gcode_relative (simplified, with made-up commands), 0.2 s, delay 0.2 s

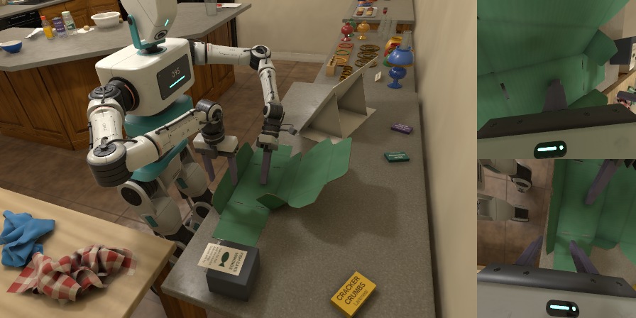R 376 -178 114, 4 8 -100, 100 2 4, 70. L 470 -39 16, 3 -60 -80, 1 -80 60, 0. Base. Camera 762 -895 781, -33 74 -59, 93 37 -7

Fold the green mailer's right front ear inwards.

T1 G91 G1 X-14.3 Y-15.4 Z-1.4 A1.7 B0.2 C0.1 S0.8
T2 G91 G1 X0.0 Y0.0 Z0.0 A0.0 B0.0 C0.0 S0.1
